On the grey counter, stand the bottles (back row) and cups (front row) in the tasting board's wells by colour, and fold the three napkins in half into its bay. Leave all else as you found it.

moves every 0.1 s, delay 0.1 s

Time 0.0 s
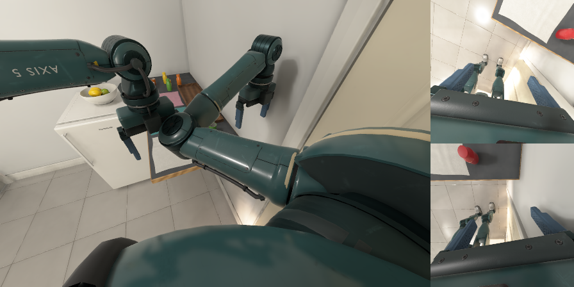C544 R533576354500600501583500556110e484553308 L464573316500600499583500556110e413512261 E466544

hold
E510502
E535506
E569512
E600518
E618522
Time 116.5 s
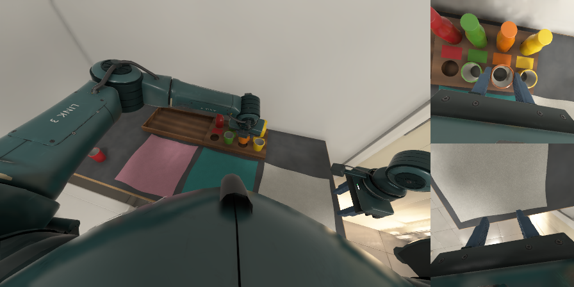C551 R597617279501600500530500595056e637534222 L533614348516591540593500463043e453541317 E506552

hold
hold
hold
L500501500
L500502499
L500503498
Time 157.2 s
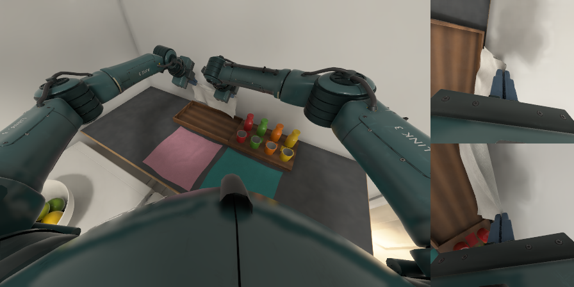C552 R521592387533574558537433564002e558540305 L478592411533574558537433564002e424547313 E506552

hold
hold
hold
R501502501 L501502501500501499500
R502504502 L502504503
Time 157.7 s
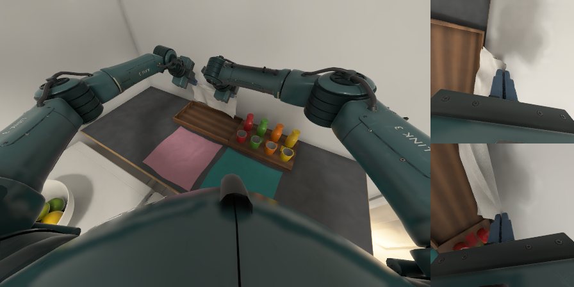C551 R521592387533574558537433564002e558540305 L478592411533574558537433564002e424547314 E506552

R503507504 L503506505
R504509505 L504508505
R504512506 L505511505
R504514505 L504514505
R502516503499500500500 L502516504
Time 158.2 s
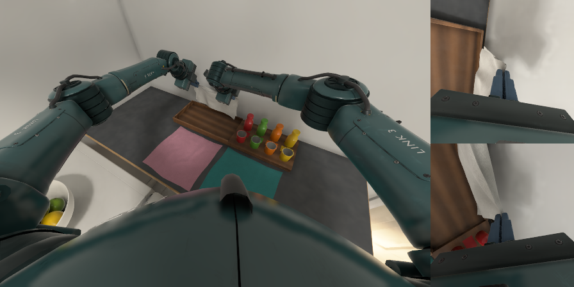C551 R523596389534574558537433564002e558542305 L480596414534574558537433564002e429549314 E506552

R500516500 L500516501
R497515496499500501500 L498515496499500501500
R496513492 L495514492
R494511489498500501500 L493511489498500501500
R493510487497500501500 L492509487497500501500
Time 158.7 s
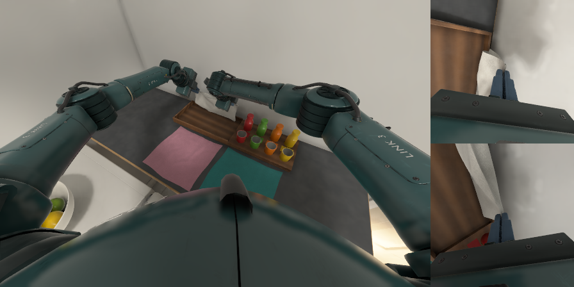C551 R522604387533575557537434565002e557547305 L479604412533575557538434565002e430552314 E506552

R492510487496500502500e500500500 L493510487496500502500
R493511488496501503500 L493512488495500503500
R493512488495500503500 L493513488495501503500
R493513488494500503500 L493513488495500503500
R493513488494500503500 L493513488494500503500
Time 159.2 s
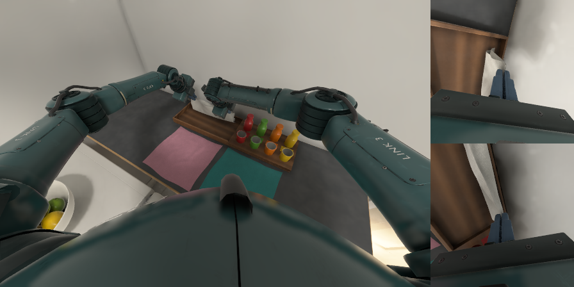C551 R518610381530581551540441570002e557548304 L475610406530581551541441570002e425554312 E506552

R493513488495500504500 L494513488494500503500
R493513488495500504500 L493513489494500503500
R494513489494500503500 L493513489494500503500
R493513489494500503500 L493513489494500504500
R493513488494500503500 L493514488494500504500
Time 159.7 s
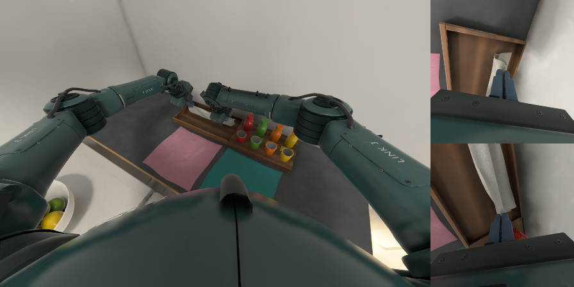C551 R515617375525587542544451575002e557552304 L471617400525587542544451576002e423555312 E506552

R493513488494500504500 L494513488494500503500
R493514488493500504500 L493513488494500504500
R494514488492500504500 L493513488493500504500
R493513488492500505500 L493513488492500505500
R494511489493500505500 L494512489492500505500
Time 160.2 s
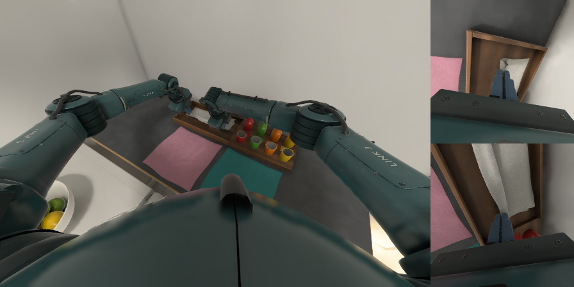C551 R511624368519593531547464581002e556556303 L468624393519593531546463581002e423556311 E506552

R495509491494500504500 L496509491493500504500
R497507494495500503500 L497507493495500503500
R497506496496500502500 L497505495496500502500
hold
R499501499 L500501500
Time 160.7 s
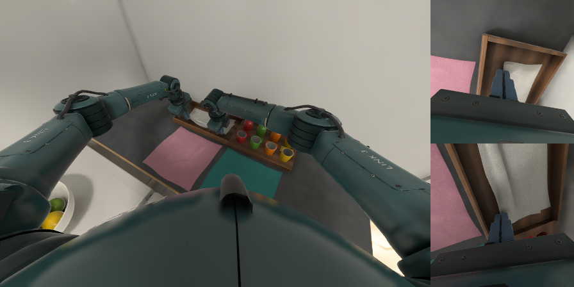C551 R509628365513597522549474583002e555558302 L465628389513597522548474584002e426556312 E506552

hold
L500500500
hold
R501500500500500500514 L500500500500500500513
L500500500
hold
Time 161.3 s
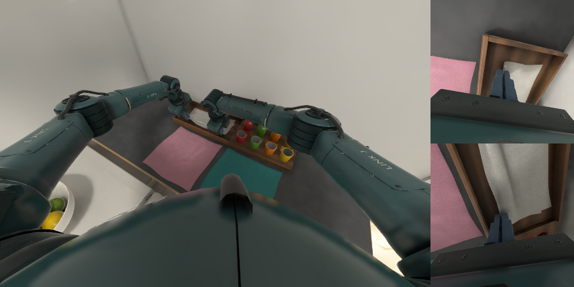C551 R509628364513597522549474583007e555559302 L466628390513597522548474584006e427556312 E506552

hold
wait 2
R500497500 L500498500
R499495500499500500500 L500495500500500501500
R499492500498500501500 L500492499499500502500
R499490499498499502500 L499490499498500502500
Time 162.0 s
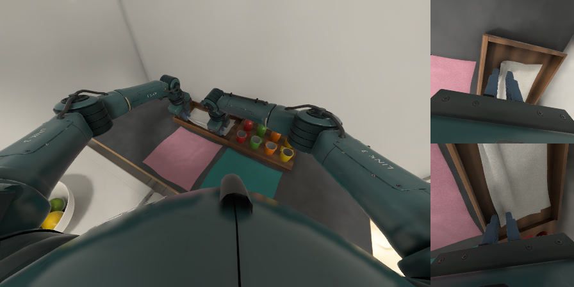C551 R509627364513597522549475584016e555558302 L465627390513597522549475584015e426556312 E506552

R499487499497499502500 L499487498497500501500
R499485498497500501500 L499484498497500501500
R497484497497500501500 L499484497498500501500
R497484496498500501500 L498485496498500501500
R498486496499500501500e505491502 L497486496498500501500
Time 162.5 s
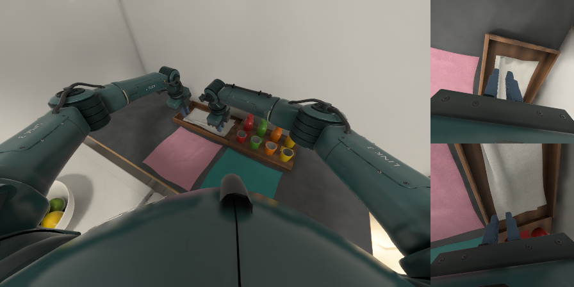C551 R508620364510598517549480585016e556555303 L465620389510598518549479585015e426552313 E506552

R499489496499500501500 L498489496498500501500
R499492498 L498492497
R499494498499500500500 L499494499
R499497499499500500500
hold
